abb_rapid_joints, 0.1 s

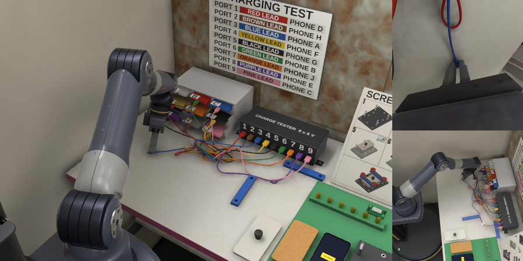R joints -22 67 55 8 80 -106, 521 219 19, -40 -1 -92, -75 -57 33, 11. Torso joints 505. Base. Camera -325 -537 980, 65 44 -62, 55 -83 -2
MoveAbsJ [-21.9,67.0,55.1,8.0,80.2,-106.1], vmax, fine, tool0;
g_MoveTo 11.4;
Set_torso [504.7];
Set_base [0.0,0.0,0.0];

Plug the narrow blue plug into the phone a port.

MoveAbsJ [-21.4,64.3,60.4,9.2,73.7,-108.2], vmax, fine, tool0;
g_MoveTo 8.7;
Set_base [0.2,0.0,0.0];
